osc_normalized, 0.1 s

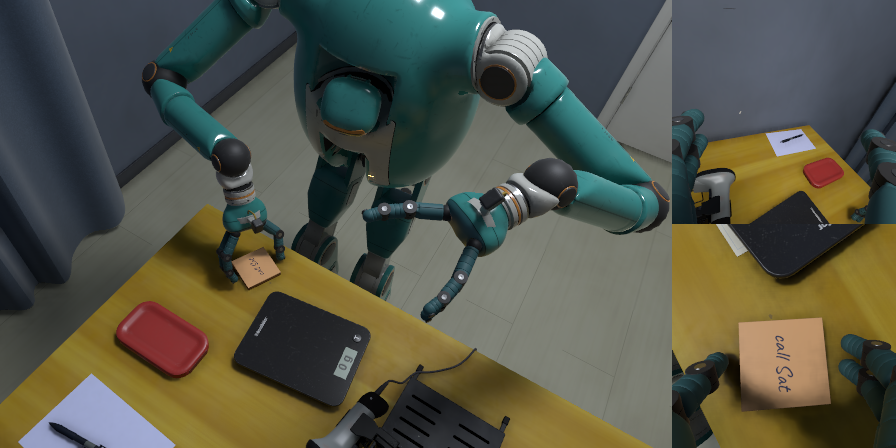R 384 -50 21, 26 38 -89, 89 -45 6, 95, tips 0 -57 146, 12 55 147, -12 55 147. L 471 265 395, 84 -51 -18, -49 -86 17, 126, tips 0 75 145, 12 -74 147, -12 -74 147. Camera 875 361 963, -56 -27 -78, -51 85 7

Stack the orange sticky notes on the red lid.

[0.000, -0.001, -0.015, 0.000, 0.000, 0.000, -0.51, 0.000, 0.000, 0.000, 0.000, 0.000, 0.000, 0.000, 0.000, 0.000, 0.000, 0.000, 0.000, 0.000, 0.000, 0.000, -1.00, 0.000, 0.000, 0.000, 0.000, 0.000, 0.000, 0.000, 0.000, 0.000]
